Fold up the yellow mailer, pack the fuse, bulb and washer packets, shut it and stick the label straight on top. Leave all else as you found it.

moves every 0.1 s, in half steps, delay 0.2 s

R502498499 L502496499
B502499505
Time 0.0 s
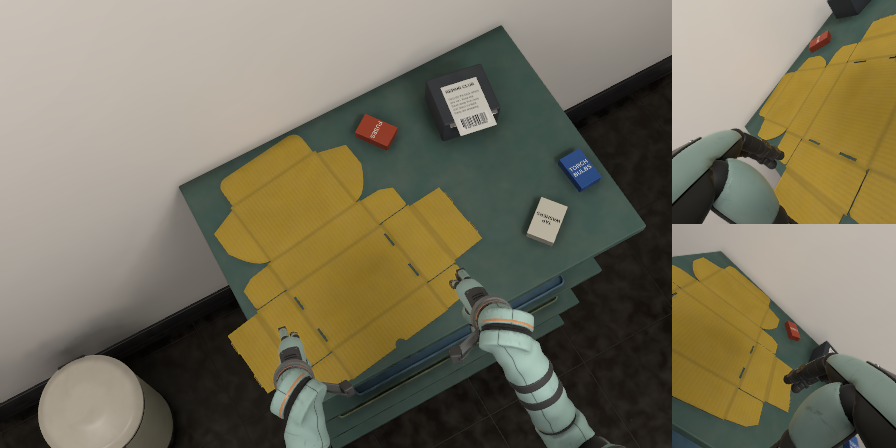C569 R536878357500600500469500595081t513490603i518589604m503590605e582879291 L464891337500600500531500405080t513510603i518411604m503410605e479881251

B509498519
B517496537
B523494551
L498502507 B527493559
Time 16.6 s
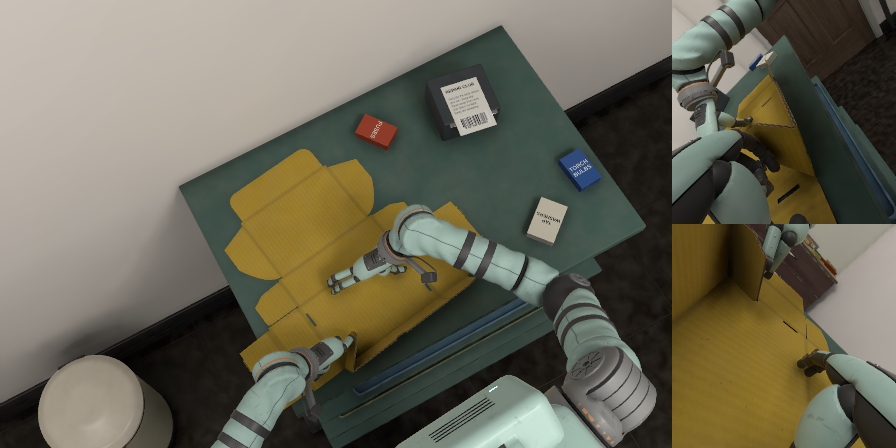C569 R494924384498600500404498473081t513469589i518610590m503610591e582884361 L480919343504600503431505428029t513489591i513432591m505464562e426875263

L512502495i500499501
hold
L488494505
L472488511
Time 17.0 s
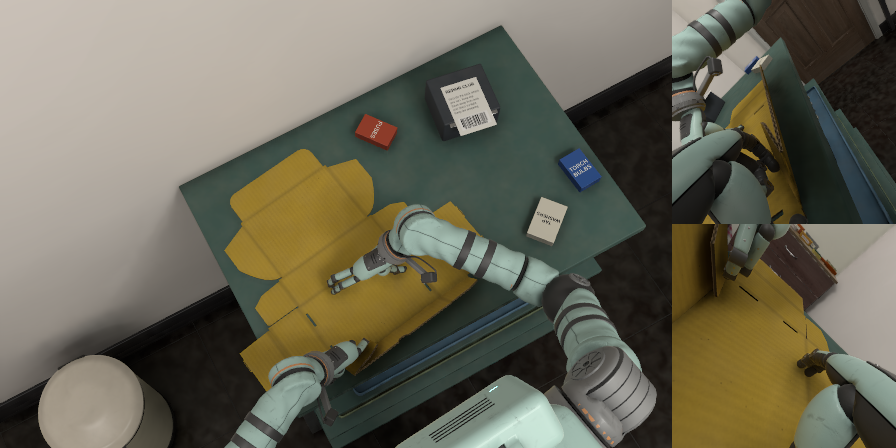C569 R494924384498600500404498473081t513469589i518610590m503610591e582884361 L484920342504600504431505428029t513489591i513432591m505464562e428877263

L458486507
Rm502481509 L448484501
L445488489
L451494484500500500500
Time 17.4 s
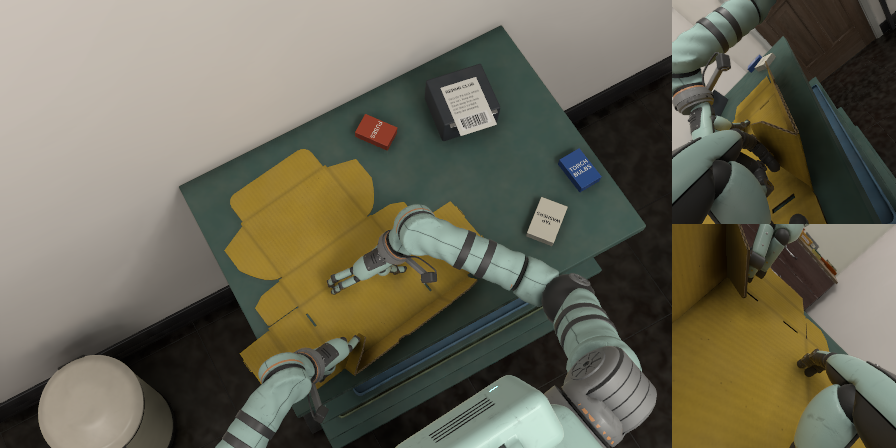C569 R494924384498600500404498473081t513469589i518610590m503610591e582884361 L477918343504600504431505428029t513489591i513431592m505464562e424872261

Rm501481508 L451502511503498497500
L447510543506498495500e506506513
R507518499 L448508562508496493500
Rm502481508 L446502566508492493500
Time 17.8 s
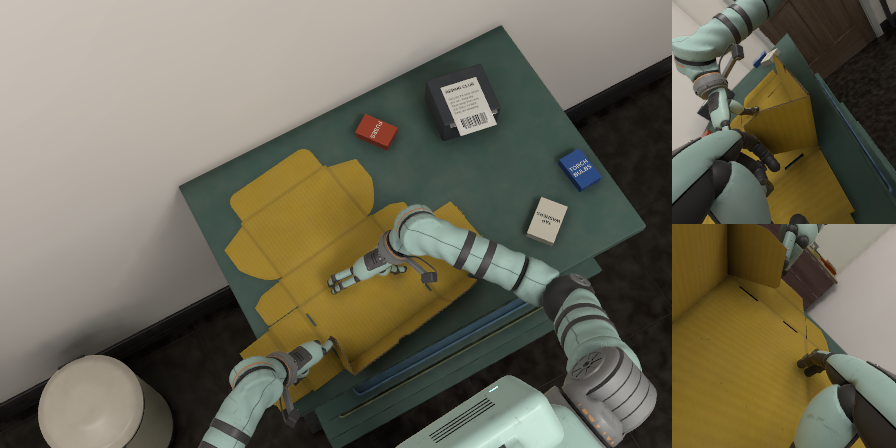C569 R494924384498600500404498473081t512469589i518610590m503611591e582884361 L465918344505600505432507427029t513489591i513431592m505464562e422870259

Rt501502502 L446494566509488495500
L447488564510488494500
L449488563510488494500
L450488562510488494500
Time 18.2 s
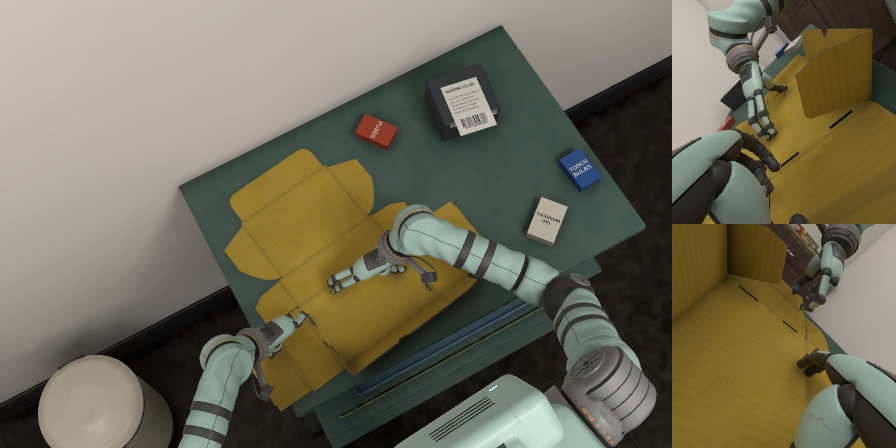C569 R494924384498600500404498473081t513469589i518610590m504611591e582884361 L452918360511599513438517423029t513489591i513431592m505464562e424871267

L469492540507492496500
L491496514503496500500
hold
hold
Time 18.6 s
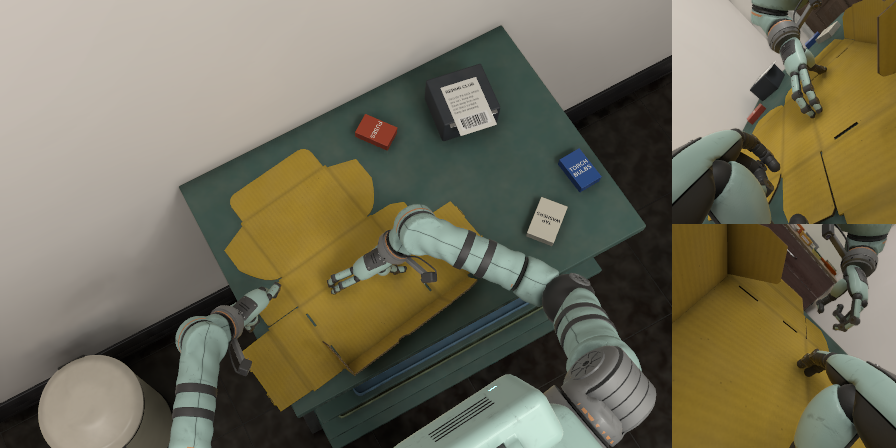C569 R494924384498600500404498473081t513469589i518610590m504611591e582884361 L445916369514597518443523421029t513489591i513431592m505464562e426870272

Rt500502501 L501518502497500503500
Rm501481507 L503536503494500505500
L505532503
L505518503
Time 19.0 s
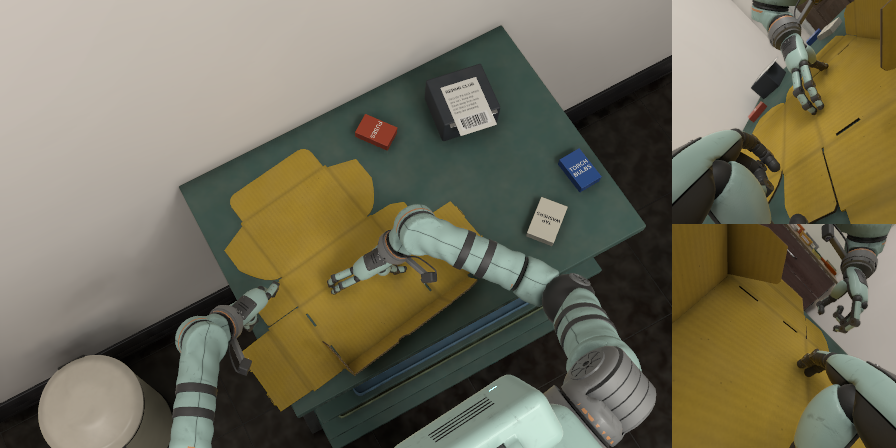C569 R494924384498600500404498473081t513469588i518610590m504610591e582884361 L445920369512598516443520420029t513489591i513431592m505464562e428871274

Rt501502502 L511508506
L515502511502500499500
Rm502482508 L512498508511500491500
L508492503522500483500
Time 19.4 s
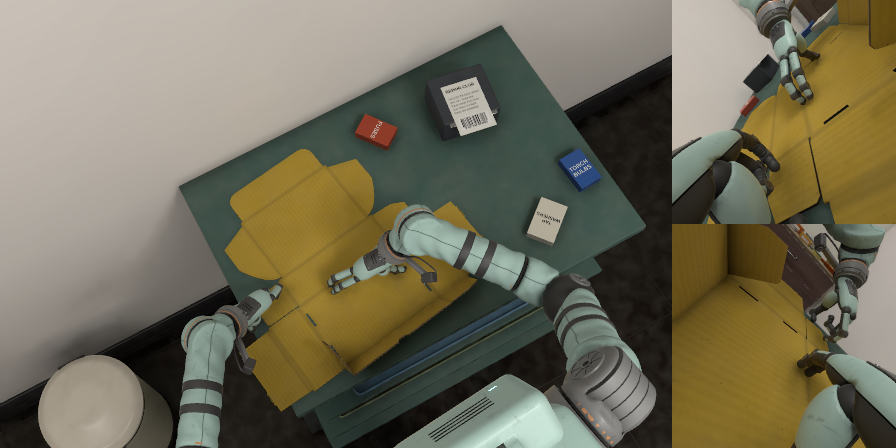C569 R494924384498600500404498473081t513469588i518610590m503610591e582885361 L446923370511598516443519420029t512489591i513431592m505464562e429872275

L506486500528500481500t501500500
Rt500502503m501484508 L503482500528500481500
Rm501485508 L504476502519500486500t502499500
Rt499502503 L508468506512500492500t502498500
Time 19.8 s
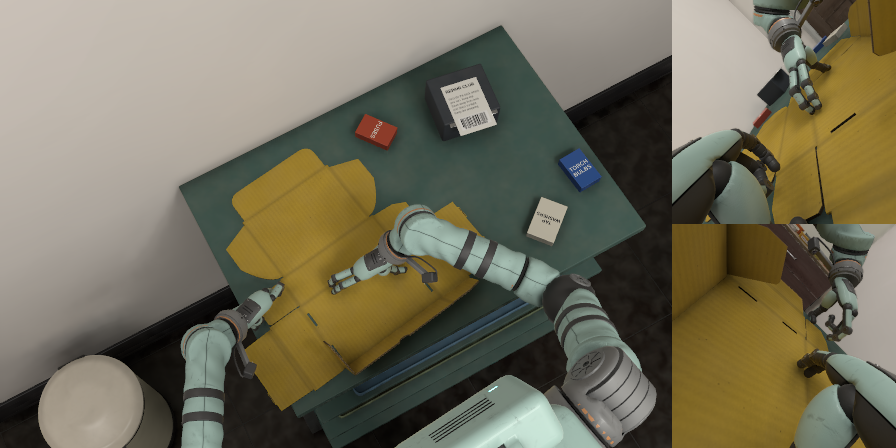C569 R494924384497600500404497473081t514469588i518610590m504608591e582885361 L447921371522592531446538425031t512491591i513431592m505464562e432878270

Rt499502502m501486508 L515460511505500496500
Rm501487507 L522456516497500500500t502497499
Rt498502501m502488507 L532456525490500506500
Rm502489507 L543462534482500513500
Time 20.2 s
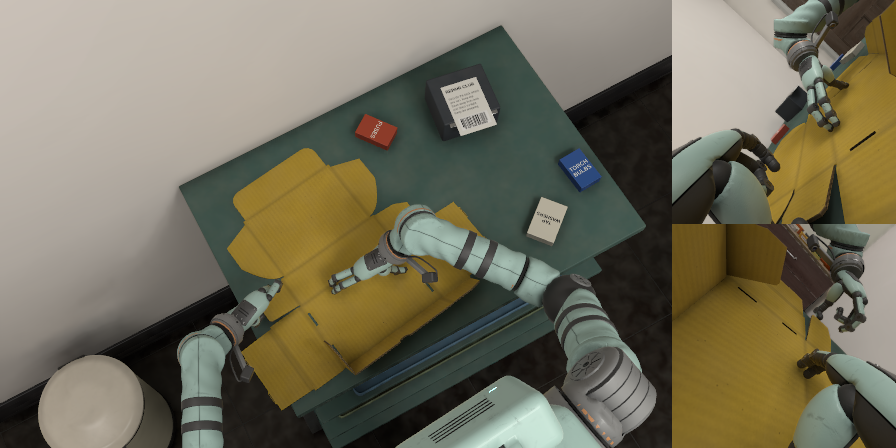C569 R494924384497600500404497473081t514469589i518610590m503607592e582885361 L449913372527589537448545428031t512491591i513431592m505464562e431877270

Rm502490506 L554476541476500515500
Rt499501501m502491506 L561492545475498517500t502499500
Rm502491506 L557510544478498517500
Rt500501501m502492506 L550524539481500514500
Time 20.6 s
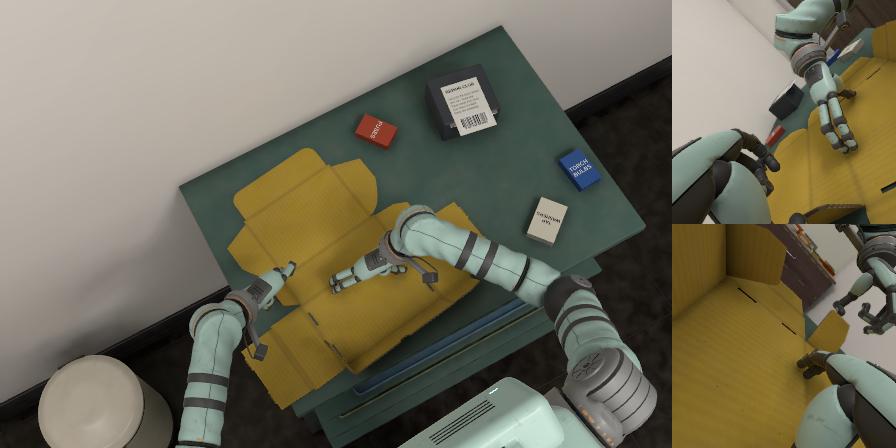C569 R494924384497600500404497473081t513469589i518610590m503608592e582885361 L459905379515596521444526421027t513487590i513431592m505464562e429867282

L539526532487500509500t501503501
Rm502492505 L531522523491500505500
Rt499501500m501493505 L528528520t500502500
L528534520t499501500
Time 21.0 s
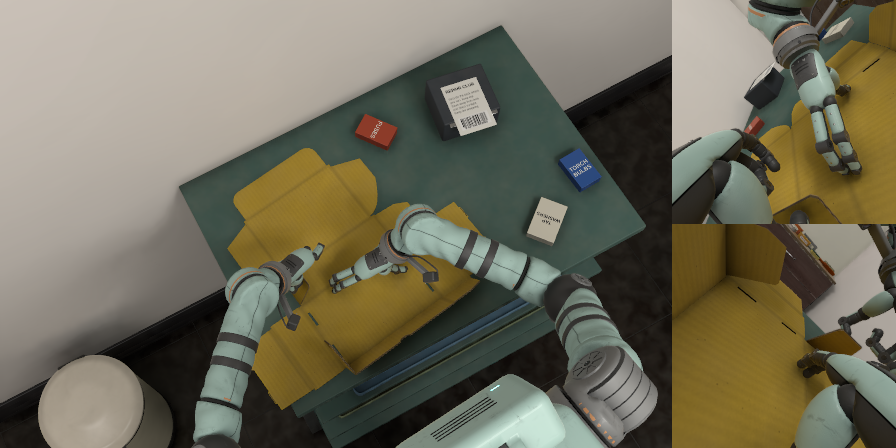C569 R495924384497600500404497473081t514469589i518610590m504608592e582885361 L468911386507599510442512419029t514489591i513431592m505464562e437864293

Rm501494505 L524540519t499501500
L517542514
Rt500500501m501495505 L509526508
Rt501500501m501495504 L500504500
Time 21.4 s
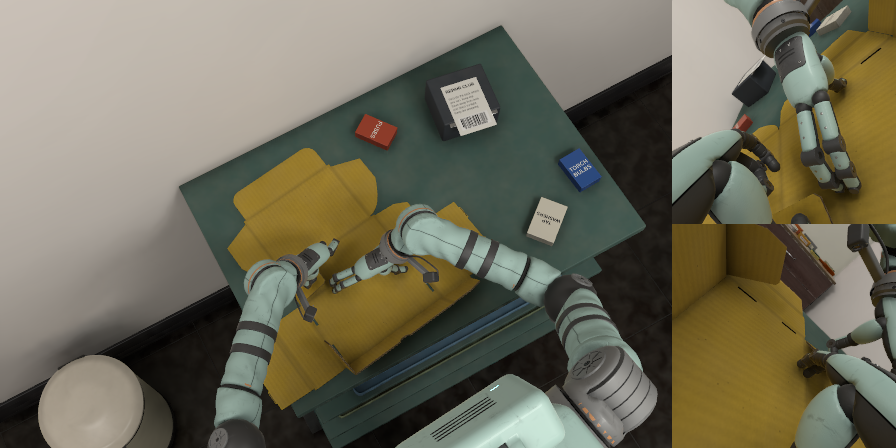C569 R495924384497600500404497473081t514469588i518610590m504609592e582885361 L473919390507599509442512419030t514490591i513431592m505464562e445867298

Rm501495504 L491478492
Rm501496504 L478452484
L465446475
Rm500496504 L457454469
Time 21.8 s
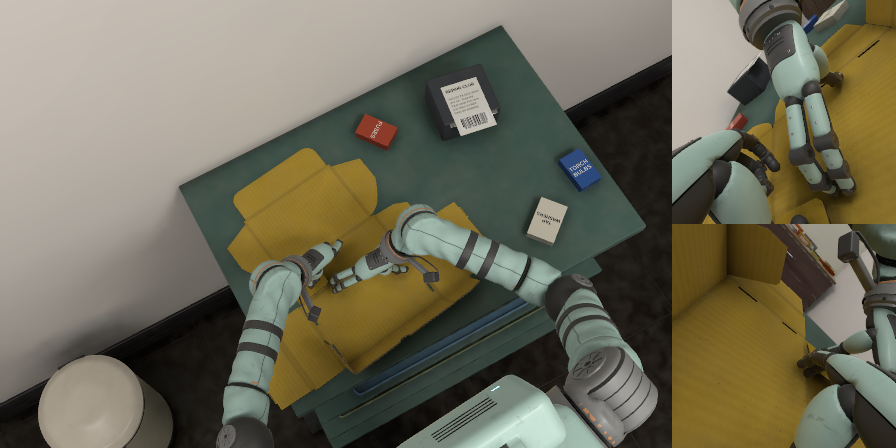C569 R495924384497600500404497473081t514469589i518610590m504609591e582885361 L472915389507599510442512419030t513490591i513431592m505464562e441865296

L455468467
Rm500497503 L457478463e460488466
L465470451502502499500
L475460437503506497500
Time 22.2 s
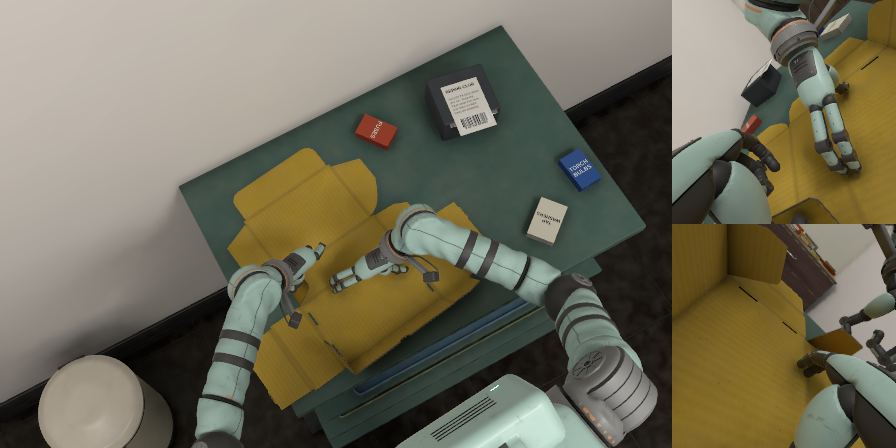C569 R495924384497600500404497473081t514469589i518610590m504609591e582884361 L464908383507599510442512419030t513490591i513431592m505464562e431863288

Rm500498504 L476474423503512495500
Rt501500500 L473494415505516493500
L469508413508516493500
Rm500496504 L465518417506514495500
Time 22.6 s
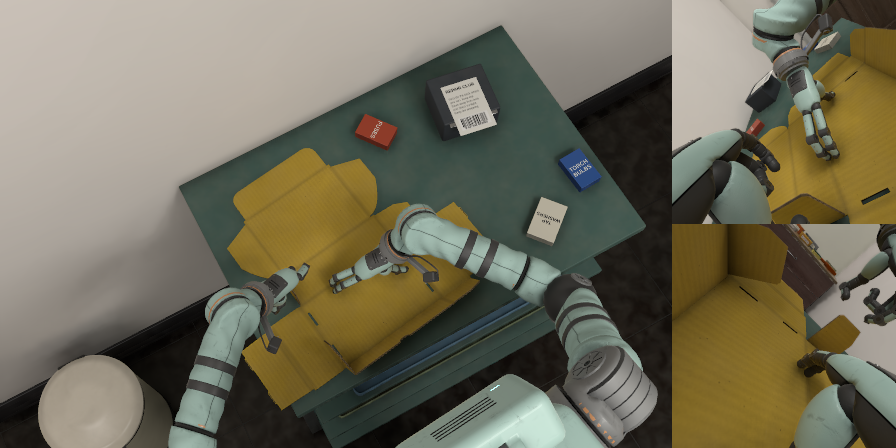C569 R495924384498600500404498473081t514469589i518610590m504610591e582884361 L458903368510599512438516423030t513490591i513431592m505464562e421863273

L463532424503508495500
Rt502501500 L461544431
L458550436500502497500
Rm500495504 L460548442
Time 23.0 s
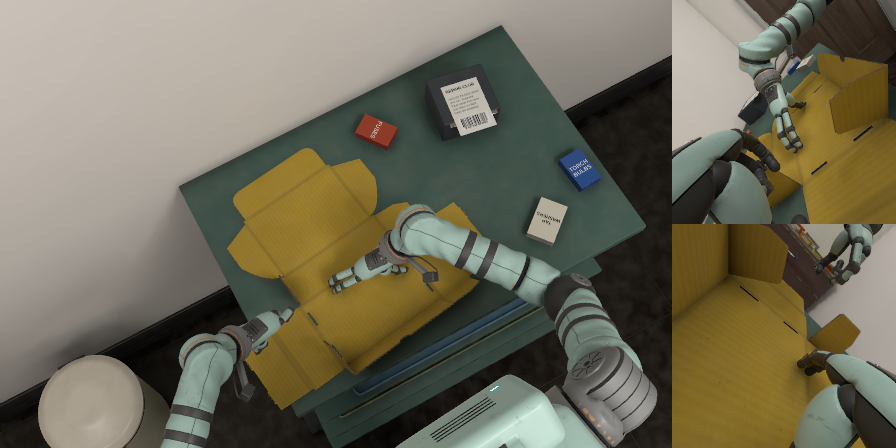C569 R495924384498600500404498473081t514469588i518610590m504612591e582884361 L450908350514598516433522429030t513490591i513431592m505464562e418866255

Rt502501501m500494504 L477528464
L492508488
L500500500
Rm500494504
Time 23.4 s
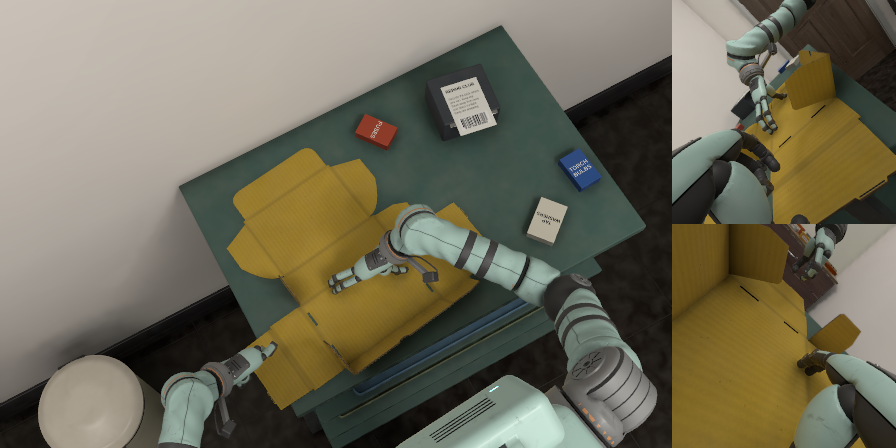C569 R495924384498600500404498472081t515468588i518610590m504612590e582884361 L443916340516597516432522430030t513490591i513431592m505464562e418868247

Rt502501501m500493505 L501502502502500499500
L501514502511500491500
Rm499493505 L500526503517502483500
Ri499500500 L498536501517502483500
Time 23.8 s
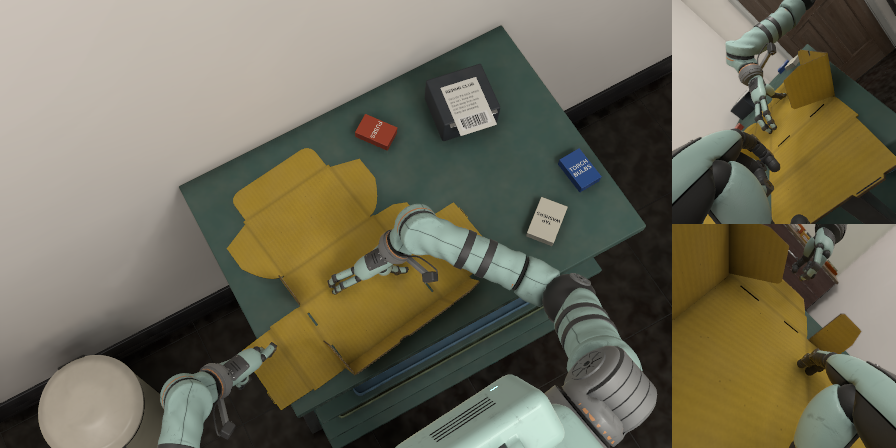C569 R495924384498600500404498472081t516468588i518610590m504612590e582884361 L444917341519596519433527431030t513490591i513431592m505464562e420871246

Rm499492505 L503538503515500487500
L517524514509498492500
Ri500501500m500492506 L530504522
Rt502501502 L523476517
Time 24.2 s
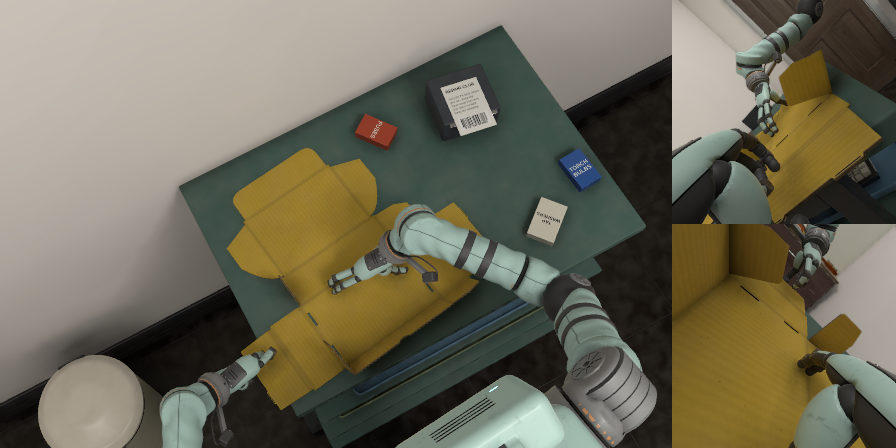C569 R495924384498600500404498472081t515468588i517610590m503612590e582884361 L445924342528592528436540434030t513490591i513431592m505464562e427879247

L514454509
Ri500499500m500491506 L512444508498500501500
Rt501501501 L515442511497500503500t500499500
Rt500501501 L523444517495500504500
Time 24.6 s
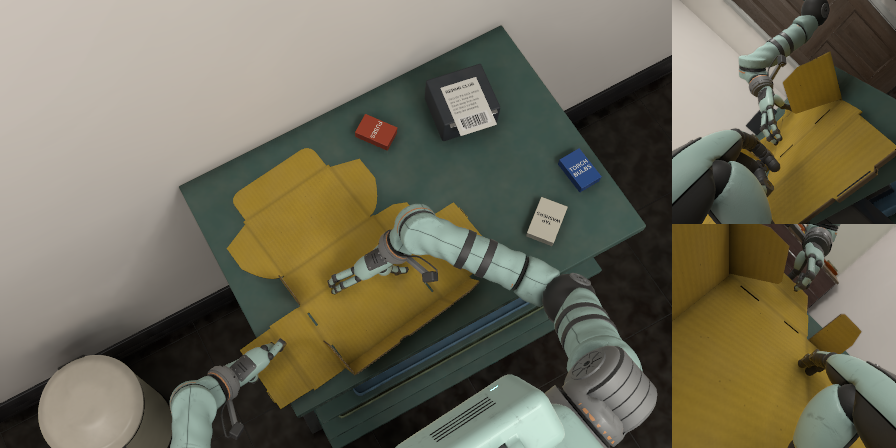C569 R495924384498600500404498472081t516468589i517611590m504612590e582884361 L449918345528592529436540434030t513490591i513431592m505464562e424876248

Rm500491506 L531450523494502505500
L539458530491502508500
Rt500502501m500490506 L549466535488500511500t499499500
Rt499502502m500490507 L555466542486500515500
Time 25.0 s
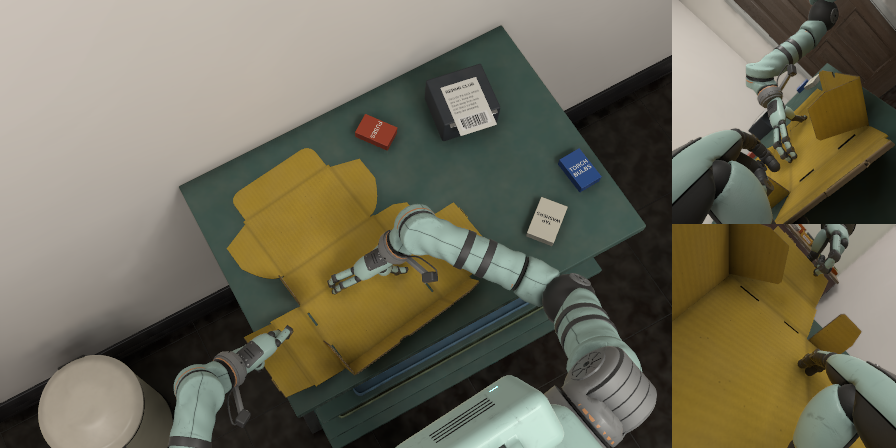C569 R494924384498600500404498472081t515468588i517610589m503612590e582884361 L454907349525594525435535433030t513490591i513431592m505464562e420870254

L561466545485500516500
L566472548482500516500t499500499
Rm500489507 L570482553480500517500
L570496553486500515500t500500499
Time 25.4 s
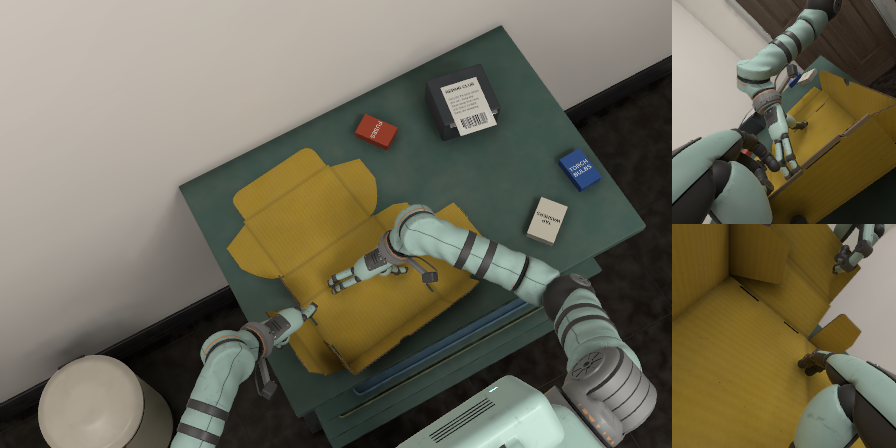C569 R495924384498600500404498473081t514468588i517610589m503612590e582884361 L469900359512598512431518430029t512490591i513431592m505464562e420862271

L565504547492500509500
L541504528
L512494508t501499499
Rt499502502m499488507 L473472481t502498499
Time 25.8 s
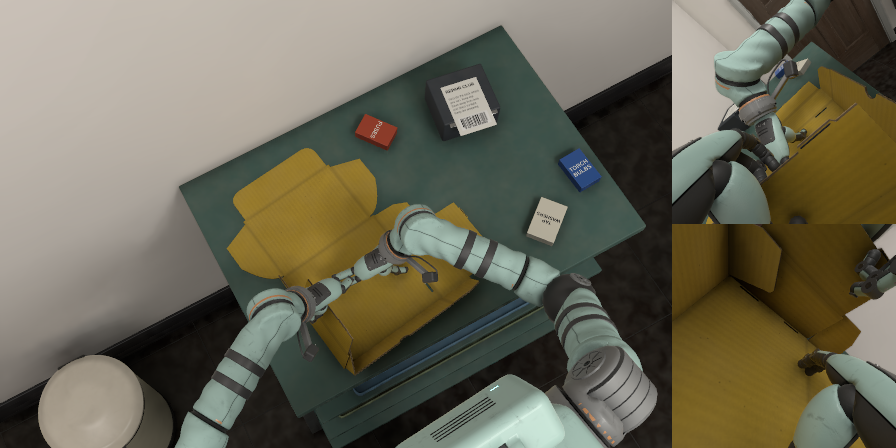C569 R495924384498600500404498472081t515468588i517610589m504612590e582884361 L481900368504600504430506429031t511491591i513431592m505463563e427859287

L443454456t502497499
L437454446
R504512499 L445460449499498498500
R511484506 L468458467497488500500
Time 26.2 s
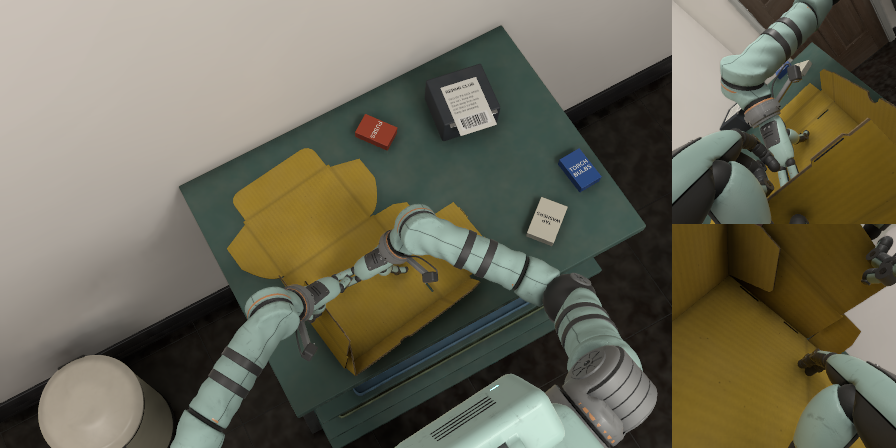C569 R495924384498600500404498472081t514468588i517610589m503612590e582884361 L474894362504600505430507429029t513489590i513431592m505464562e420855279

R520452514 L491458484496480501500t500501500
R538442531t499500500m500496502 L502470493498486501500
R551452540t499499499m501507496
R534472526m501509494 Lt499501500
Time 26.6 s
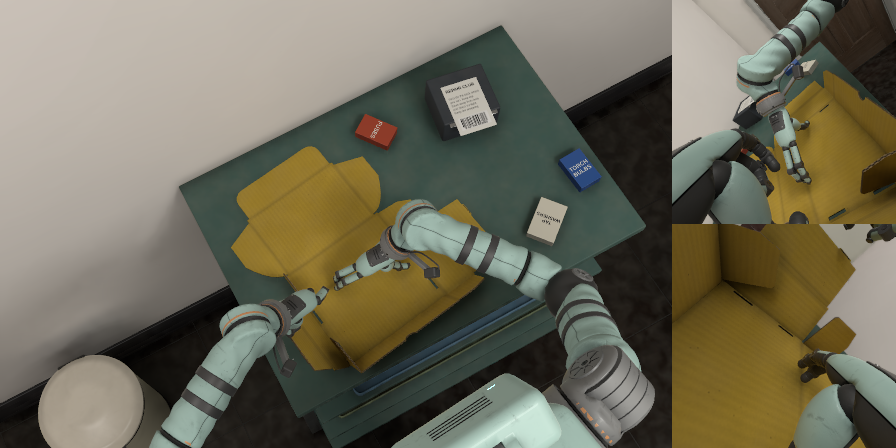C569 R497918387500600500404500472081t514470590i517610589m503601597e586880365 L468886357503600504437505422029t513489590i513431592m505464562e415849274

R511490506m501508495
hold
Rm500502499
hold
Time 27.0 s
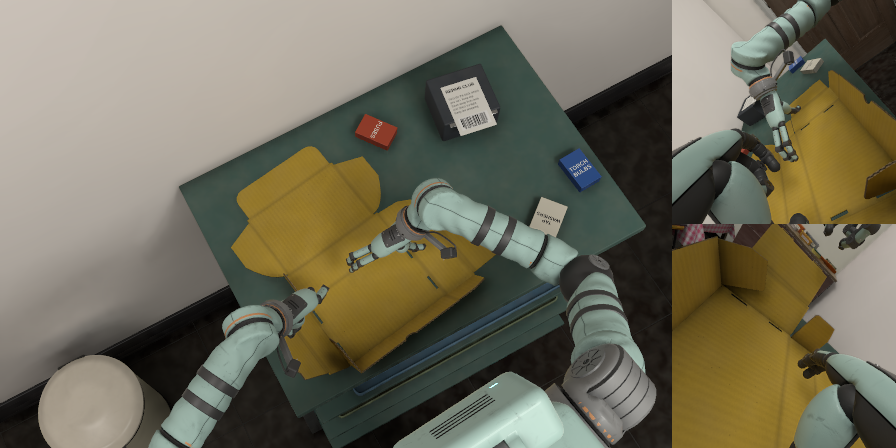C569 R503913391501600500404501472081t513469589i517610589m504610591e589878367 L468885356503600504438505422029t513490591i513431592m505464562e415849274

hold
R503496497 L502496496
hold
R500496497
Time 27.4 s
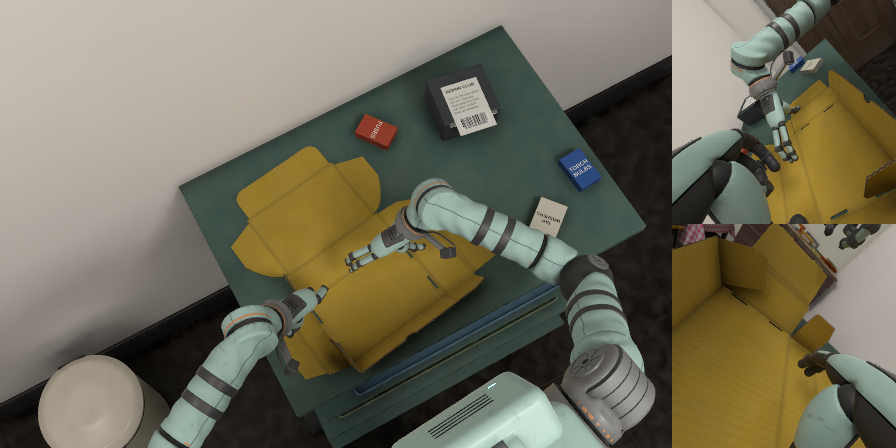C569 R503913391501600500404501472081t513469589i517610589m504611591e589878367 L468885356503600504438506422030t513490591i513431592m505464562e415849274

L500498497
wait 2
Lt500501501i500499501m500500501
Lt501508507i500489504m499496510
Lt502520509i501474503m498479528
Lt501531504i504466498m498445532
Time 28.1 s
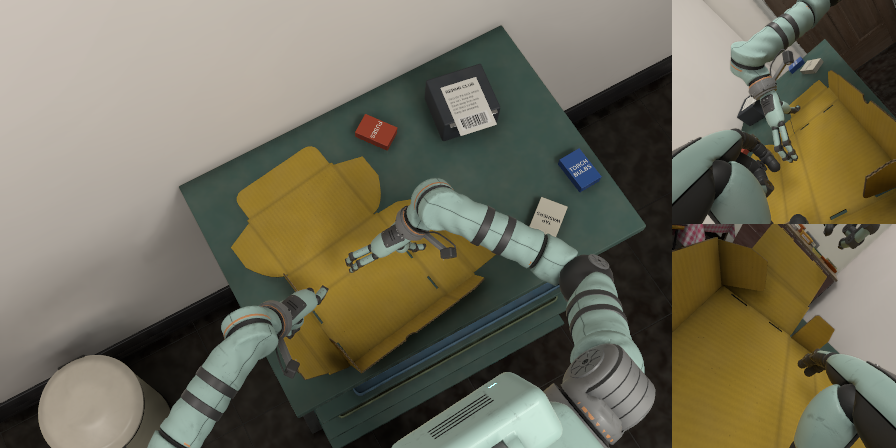C569 R503913391501600500404501472081t513469589i517610589m504611591e589878367 L468885356503600504438506422030t513490591i513430592m505464563e415849274

Lt499534492i505471494m499433518
Li504483494
hold
Lm500489495
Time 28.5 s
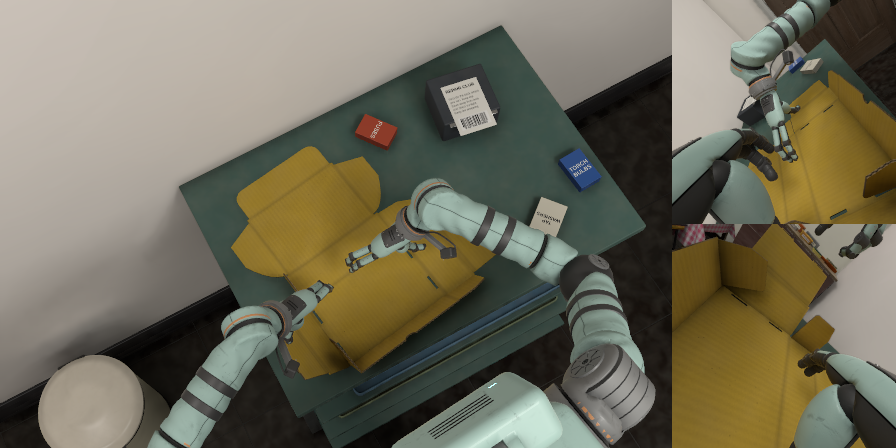C569 R503913391501600500404501472081t513469589i517610589m504611591e589878367 L468885356503600504438506422080t513523596i517392591m503400596e415849274

hold
Ri500499501m500499500
Rt500504504i498495505m499484506
Rt503510509i497487511m500450502
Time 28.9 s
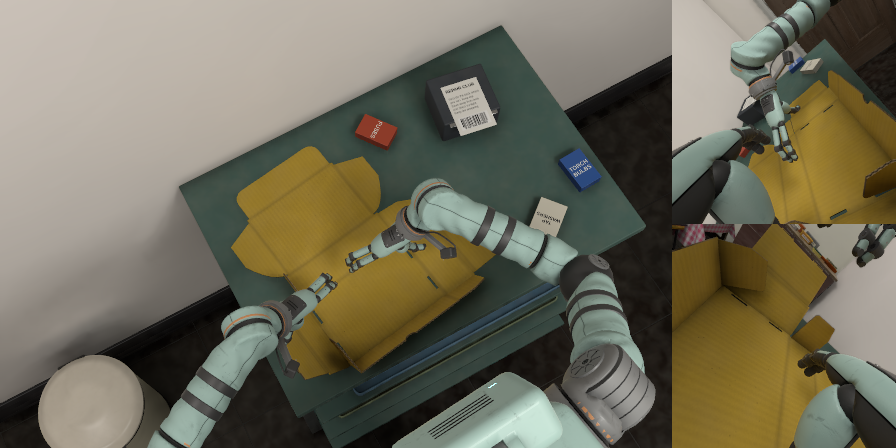C569 R503913391501600500404501472081t513469589i517610589m504611591e589878367 L468885356503600504438506422080t513531589i518390590m503390591e415849274

Rt502516512i496483512m501433482
Rt500516510i497483510m502445468
Rt499512506
hold
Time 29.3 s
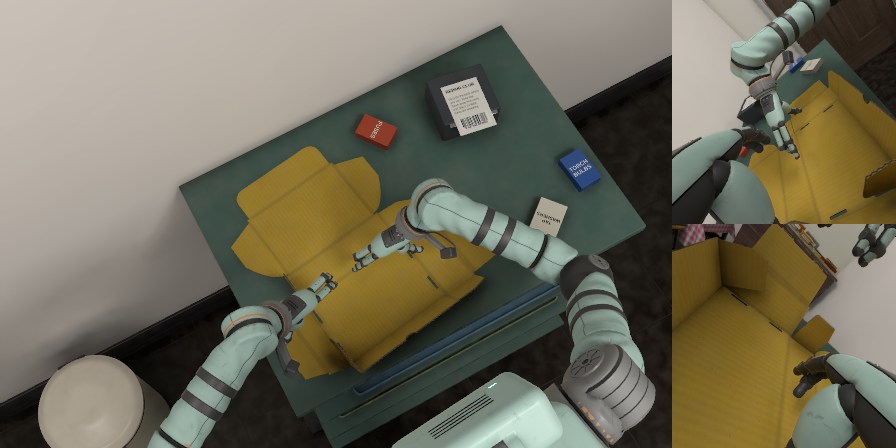C569 R503913391501600500404501472074t514483600i514594602m504545579e589878367 L468885356503600504438506422080t513531589i518390590m503390591e415849274

Rt499503501m500498494
Rm500499497
R510494521500500506500t500509500i500495501 L520506511498500501500
R525488563496498517500t500513497i500490499e500496503 L556520536497500503500
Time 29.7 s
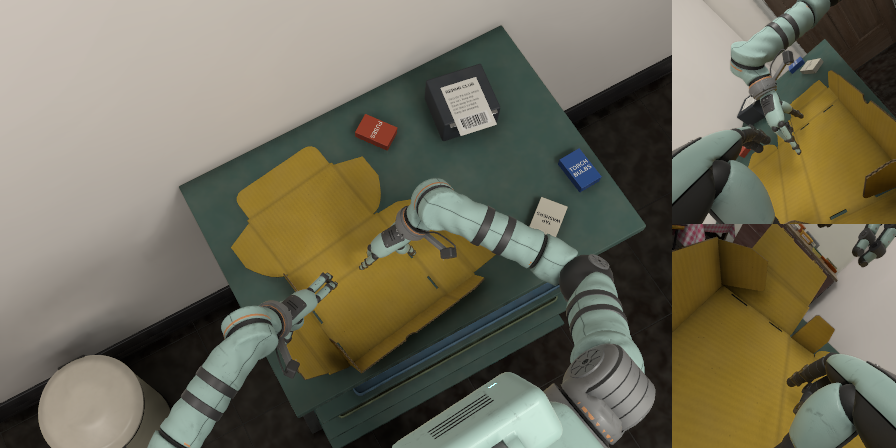C569 R503913391501600500404501472061t513490603i513589604m505537564e589878367 L468885356503600504438506422080t513531589i518390590m503390591e415849274

R535484592491496523500t500515490i500487493 L579530554495502504500
R539482599493496525500t500513487i500486486 L587532560495502504500
R541498589496496520500t500508493i500491493m500500499 L580542555497502503500
R540526571496498514500t500509499i501491499m500500498 L568558547497504503500
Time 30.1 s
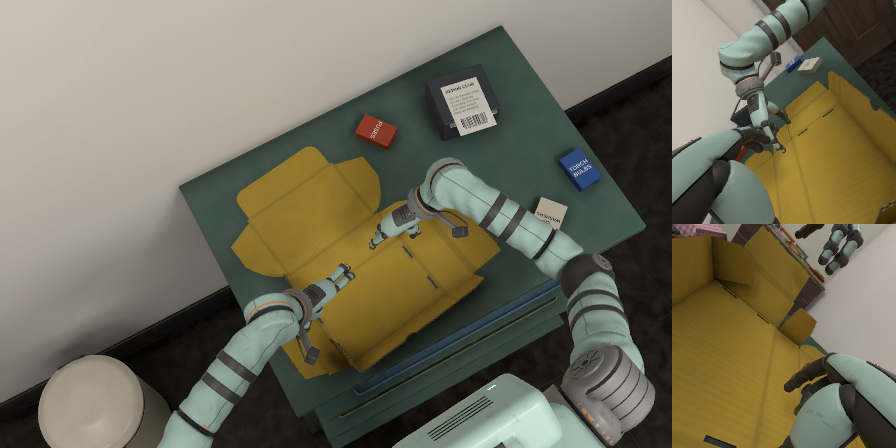C569 R509911406488599496405488471039t513505598i513576601m505536563e588875369 L480890364501600501437502422080t513531589i518390590m503390591e425852289

R531532545499500508500t500501498i500499497m500500499 L553576539500504503500
R514516517t500504498i500496497 L539588532501504502500
R503500500502500499500t500511496i501489495m500500498 L525594523500504500500
R499496496t499498499i499502499m500500501 L515594511
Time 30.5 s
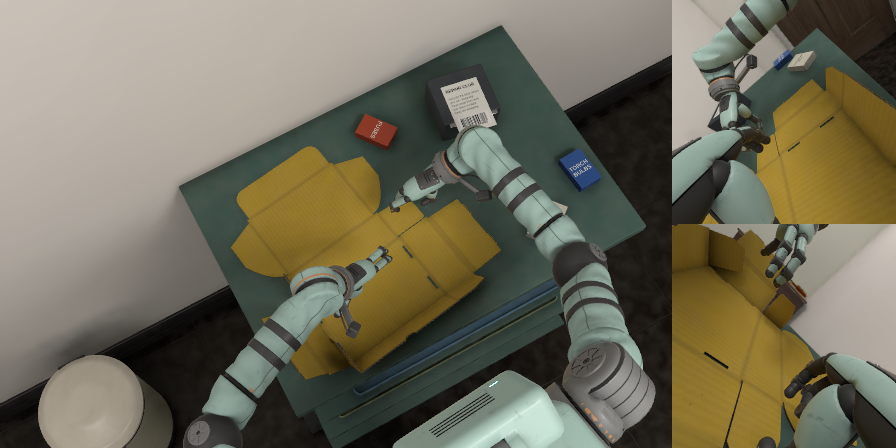C569 R516916420478597493407477470027t513512593i513567594m505537562e585873371 L494905375500600499435499424080t513531589i518390590m503390591e439860298

L505574503503500500500
L502544499
L500522497
L499518496
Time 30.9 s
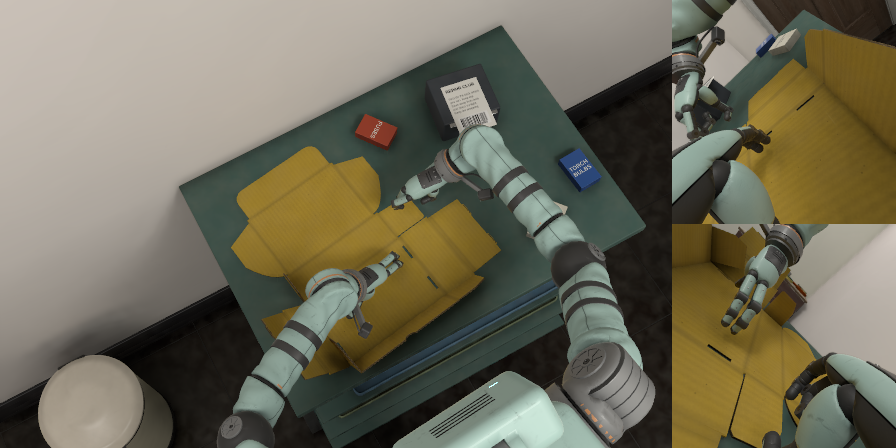C569 R516916420479598493407478470028t513511591i513568592m505536562e585873371 L497924378500600499434499425080t513531589i518390590m503389590e447867299

L499518496m500502502
Lm501503503
Lm501503504
Lt501500500
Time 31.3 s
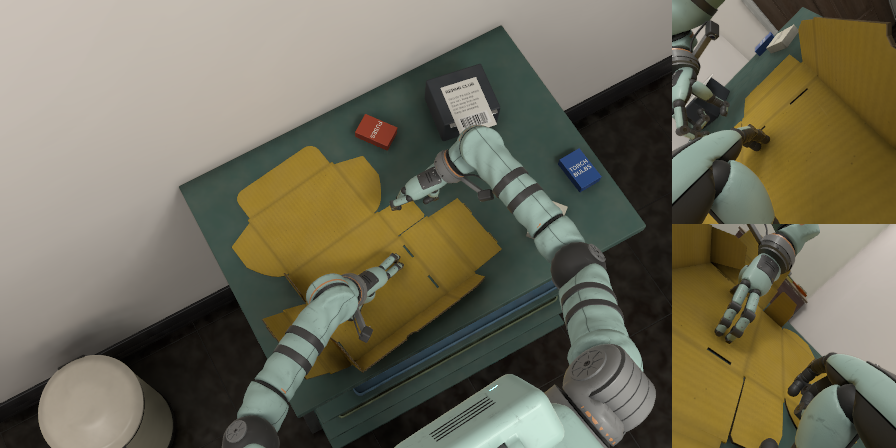C569 R516916419479598493407478470030t513510591i513569592m505536562e584873372 L497924378500600501434501425080t512532588i517389589m503387588e448868298

Li501501501m501504505
hold
Lt501499501i500501502m501505506
R498498501
Lm501506506
Lt501499501
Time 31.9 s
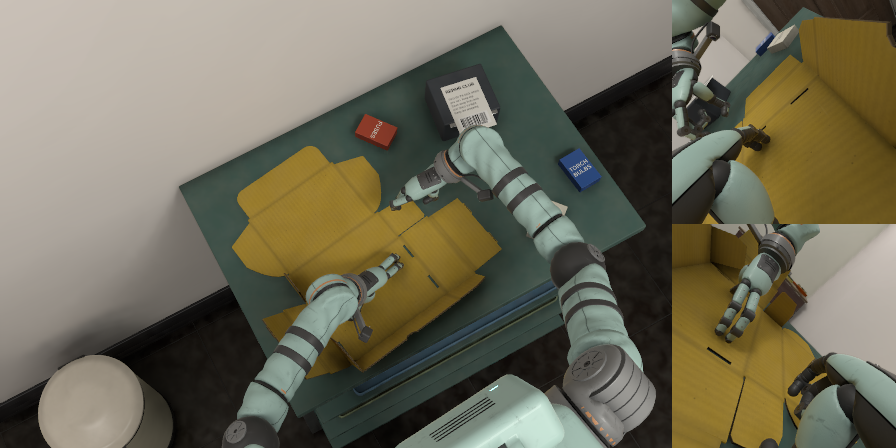C569 R516916419479598493407478470030t513510591i513569592m505536562e584873372 L497924378501600501434501425080t513532588i518390590m503387589e447868298

Lm501507505
Li500501500
R501500502 Lm501507505
R500520503502500496500 L499518496m501508505
R500536503502498493500 L499520496t501499502
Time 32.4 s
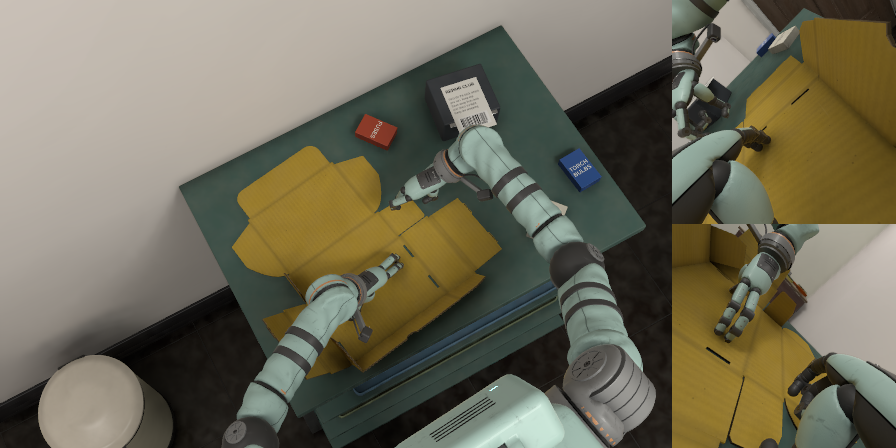C569 R516916420479598493407478470030t513510591i513569592m505536562e584873372 L497924378501600502434502425080t513532588i518390590m503388590e447868298

R498532501
R496518498 Lm501509506
R492506494
R488500489500500503500
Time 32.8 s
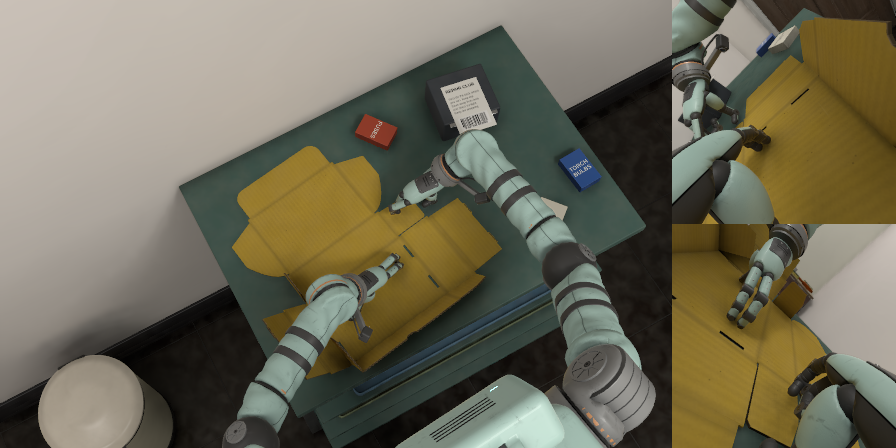C569 R515923420482598494407481469030t512510591i513569592m505536562e580873372 L497924378501600501434502425080t513532589i518390590m504388590e447868298

R491496492495500515500
R495490497490502528500 Lm501510507
R497486497488500532500t500501499
R499482498489500530500 Lt501498502m501510507
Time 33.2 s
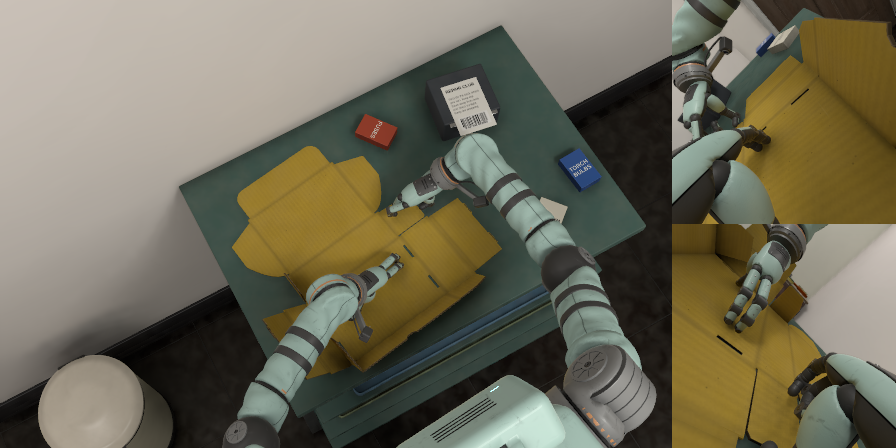C569 R514921419469595490410467470032t511508592i513569592m505536562e580875370 L498924378501600502434502425080t513532589i518390590m503388590e447868298

R495474497493500522500t501503498 Lm501510507
R491468492496500514500t502503498
R485462489t503504499 Li500500499m501511506
R477458486500500497500
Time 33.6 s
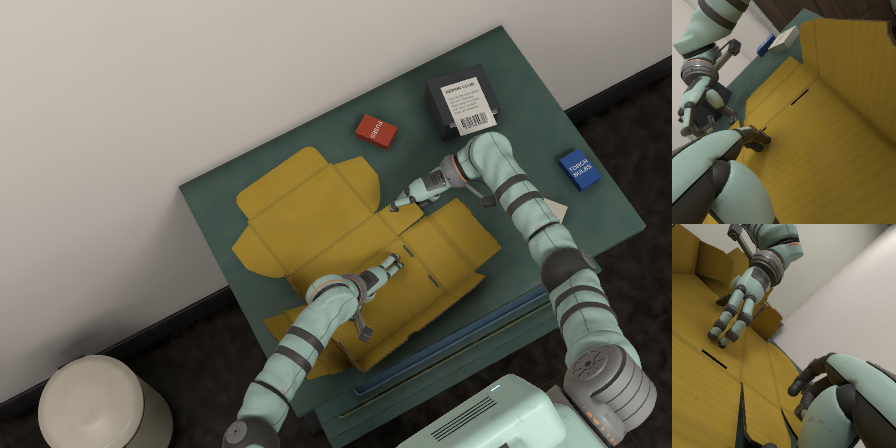C569 R513916418457589486416455472031t511509591i513569592m505536562e581875370 L498924378501600502434502425080t514532588i518390590m503388590e447868298

R465458475504500486500t504503499 Lt499498503m501511507
R455462467506500479500 L496520495i500499500m501510507
R445478461507500475500 Lt498498503
R442492458509500474500t503499500
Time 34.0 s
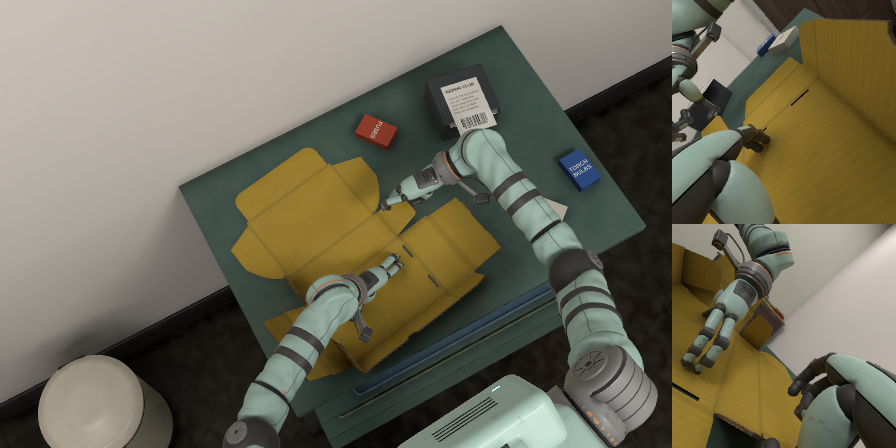C569 R508907414465593489412464470028t512512590i513569592m505536562e583875370 L498924378501600502434502425080t514532589i518390589m503389590e447868298

R443508459507500475500 Lt498498502
R450520464507502478500t502497501 Lt498498502m502512507
R459522472505502485500t501497500
R469524477503500492500 Lt497498502
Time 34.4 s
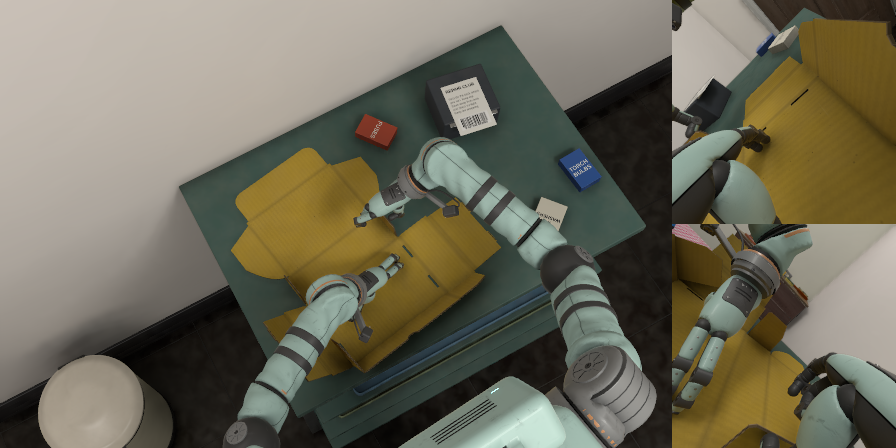C569 R496908406484599495406484469028t515512590i513569592m505536562e578874371 L497924378501600501434502425080t514531589i518390589m503388590e447868298

R472530477502500496500t499498500
R473536478t499498500 Lt496497501
R476542481
R481542487t499499500 Lt496497502m501513507
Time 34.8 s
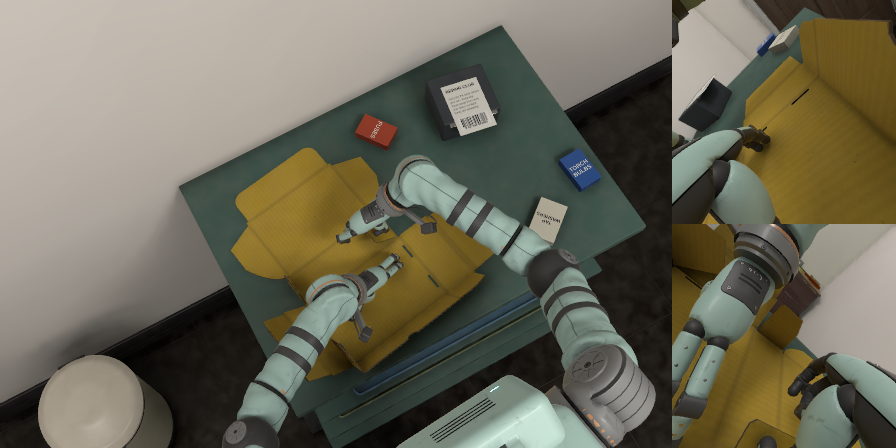C569 R489916400489599496406488469030t514510591i513569592m505536562e573876369 L497924378501600502434502425080t514532588i518390589m504388590e447868298

R489526494
R499502498
R511476509t499500500 Lt496497503
R521450518t499501500
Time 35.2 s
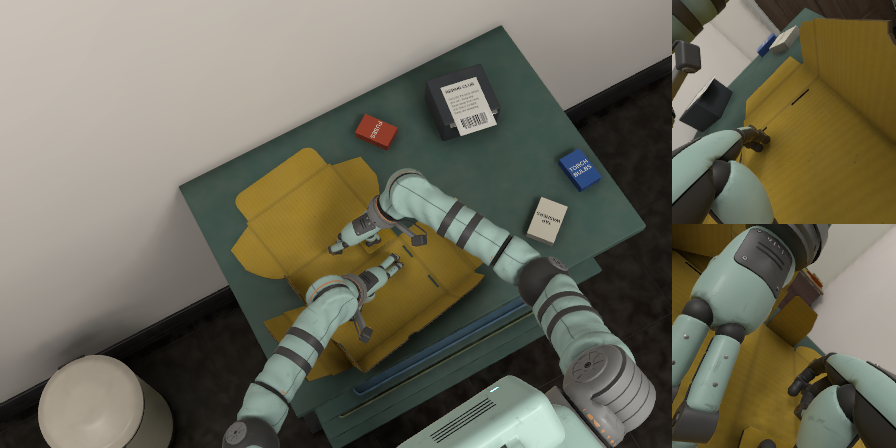C569 R487920399489599497406488469031t513509591i513569592m505536562e571878367 L498924378501600502434502425080t513532588i518390589m503389590e447868298

R532446525
R540456531
R543470534 Lt496497503m501513508
R542476533499500498500t501500500
